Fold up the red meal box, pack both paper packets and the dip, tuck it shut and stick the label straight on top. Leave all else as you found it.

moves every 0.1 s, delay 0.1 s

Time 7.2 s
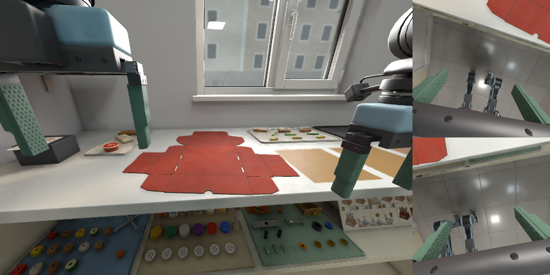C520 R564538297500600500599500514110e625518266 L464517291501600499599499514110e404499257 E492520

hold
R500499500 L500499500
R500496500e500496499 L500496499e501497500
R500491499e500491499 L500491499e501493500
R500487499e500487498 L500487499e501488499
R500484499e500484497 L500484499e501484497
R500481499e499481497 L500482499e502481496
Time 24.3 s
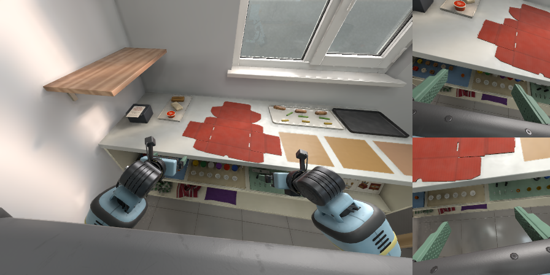C546 R566627319500585553600500499110e608613234 L462616333509567574599501488110e412624248 E505546

L489519479489495501500e504503487
L490516482490496501500
L492511485492496500500
L495508489495497500500
L497506493497498500500
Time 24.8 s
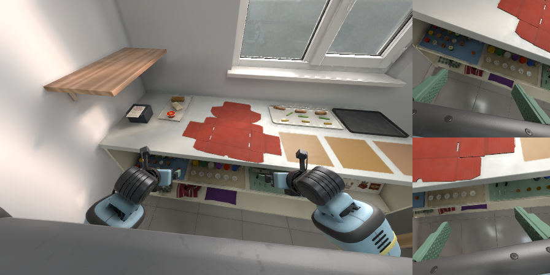C546 R566627319500585553600500499110e608613234 L456626322502580560600500497110e414625241 E505546

L498503496498499500500
hold
hold
hold
B504502497
B514505491
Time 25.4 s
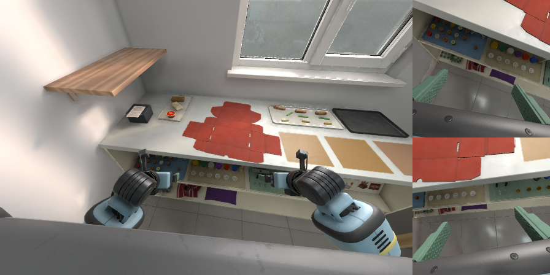C546 R566627319500585553600500499110e608613234 L456627320501582557600500499110e414625240 E505546

L499501502 B527510483
B539514475
B549518468
B556520464
B559521462
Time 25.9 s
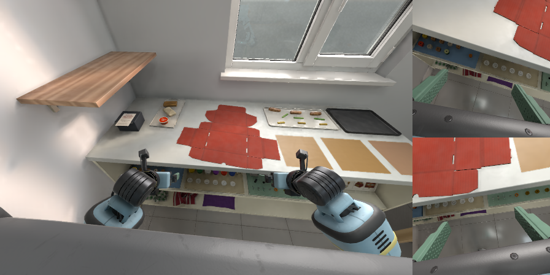C546 R566627319500585553600500499110e608613234 L455627320501582557600500499110e414626240 E505546

B558520463
B555519464
B548516469
B539514475
B528510482
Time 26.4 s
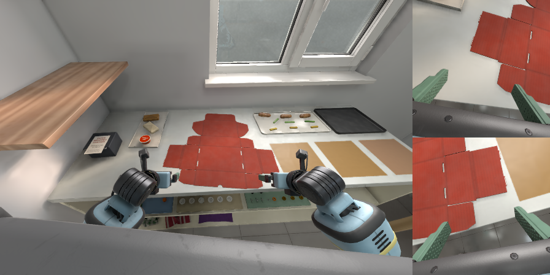C546 R566627319500585553600500499110e609613233 L456627320501582557600500499110e414625239 E505546

B515506489
hold
hold
hold
L500500500
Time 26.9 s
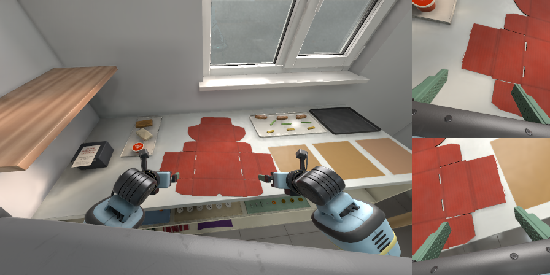C546 R566627319500585553600500499110e608613234 L455627320501582557600500499110e414625240 E505546

hold
hold
hold
R499510500497500500460 L502511500495500500460
R498521500494500500460 L503521500491500500460
